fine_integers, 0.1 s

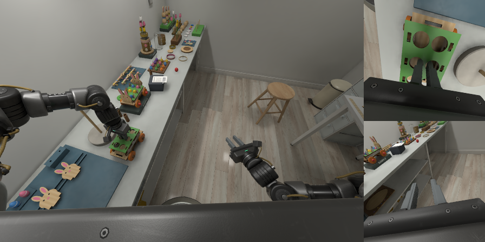R 442 -261 148, 91 25 -34, 27 -96 0, 30. L 496 298 103, -1 0 -100, 33 94 -1, 10. Base. Camera 124 -2 751, 59 -2 -81, -3 -100 0
44188,-26139,14847,-24321,-3262,-17013,2982,49553,29838,10321,-5329,-30904,87,997,0,0,0

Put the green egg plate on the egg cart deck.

44183,-26137,14848,-24319,-3263,-17014,2982,49557,30025,9755,-5321,-30910,89,0,0,0,1
